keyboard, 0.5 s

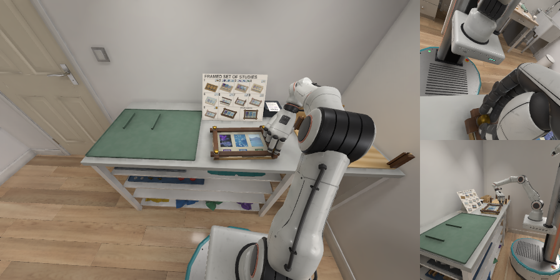R 332 539 472, 0 100 -1, -65 0 -76, 11, tips 19 49 176, 34 82 178, 9 79 176, -14 61 79, -31 59 72. Base. Camera 609, 0 71 70, 100 0 0

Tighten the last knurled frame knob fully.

> z7 thumb -4 -17 4 index 1 9 2 middle 0 7 1 ring 0 -1 0
